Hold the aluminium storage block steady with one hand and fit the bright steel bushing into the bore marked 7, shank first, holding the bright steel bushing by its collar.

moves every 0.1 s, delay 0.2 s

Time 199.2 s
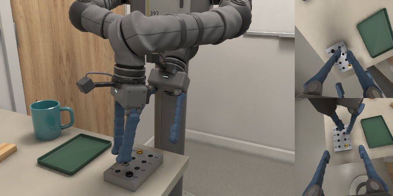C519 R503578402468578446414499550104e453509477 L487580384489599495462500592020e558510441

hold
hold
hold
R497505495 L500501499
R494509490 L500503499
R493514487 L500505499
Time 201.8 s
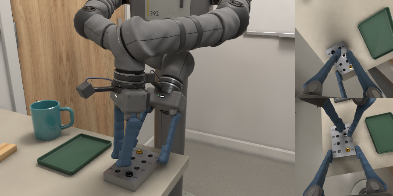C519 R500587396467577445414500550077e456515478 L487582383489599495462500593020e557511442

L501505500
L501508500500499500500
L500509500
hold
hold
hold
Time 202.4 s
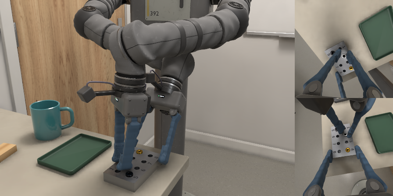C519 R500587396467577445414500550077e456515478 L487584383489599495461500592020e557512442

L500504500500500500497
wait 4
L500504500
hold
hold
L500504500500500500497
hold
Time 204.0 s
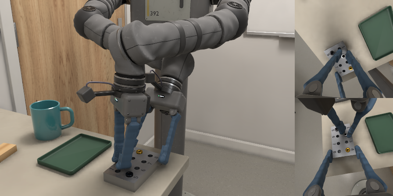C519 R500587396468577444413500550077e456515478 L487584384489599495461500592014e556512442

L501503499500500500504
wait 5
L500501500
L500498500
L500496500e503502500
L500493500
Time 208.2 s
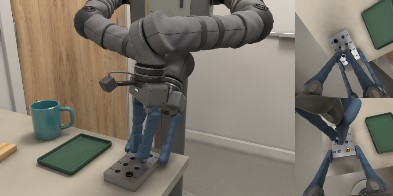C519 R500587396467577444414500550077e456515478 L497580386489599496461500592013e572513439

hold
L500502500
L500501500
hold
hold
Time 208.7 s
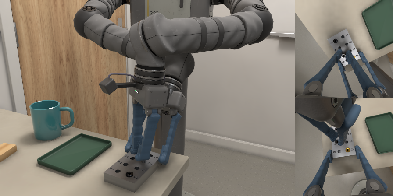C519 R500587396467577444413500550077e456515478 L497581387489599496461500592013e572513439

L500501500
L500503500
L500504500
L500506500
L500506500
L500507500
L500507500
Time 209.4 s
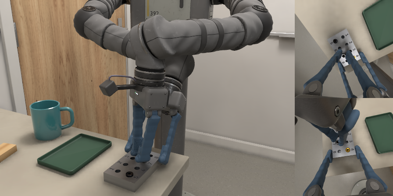C519 R500587396467577444414500550077e456515478 L497582386489599496461500592013e571514439

L500507500
L500505500
L500503500
hold
hold
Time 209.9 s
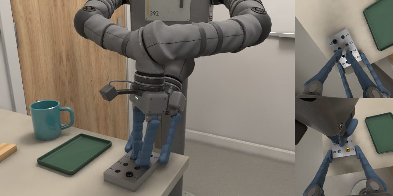C519 R500587396467577444414500550077e456515478 L497584386489599496461500592013e571515440

L500503500500500500510
L500502500500501500509
hold
R500500500500500500527 L500501500
L500495500
L501487499
L500476500
R501499501 L500467500
R503495505 L500460500e505483495
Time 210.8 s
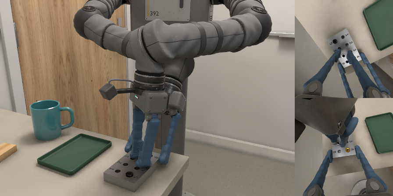C519 R500587396467577444413500550079e456515478 L497583386489599496462500592022e571514439

R506489510e496492498 L500458500
R509482516 L500462500
R512477521 L499471500500500500500
R514473525 L500482500
R515470525
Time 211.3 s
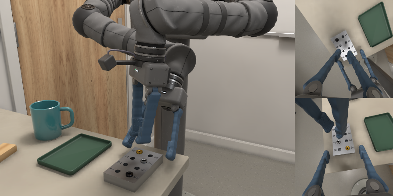C519 R502584398468576444413500550104e455513478 L497568386489599495462500592022e573507437

R513473522
R510479517
R506487510
hold
hold
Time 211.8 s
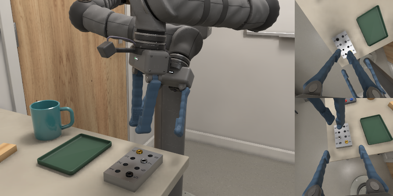C519 R507574408468576444413500550104e453508477 L497564386489599495462500592022e573505437

hold
hold
hold
hold
hold
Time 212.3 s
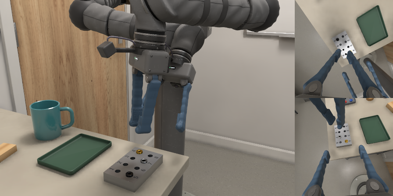C519 R508572409467576444413500550104e453508477 L497564386489599495462500592022e573505437

hold
hold
hold
hold
hold
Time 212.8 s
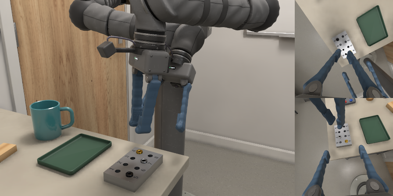C519 R508572409467577444414500550104e453508477 L497564386489599495462500592022e573505437

done
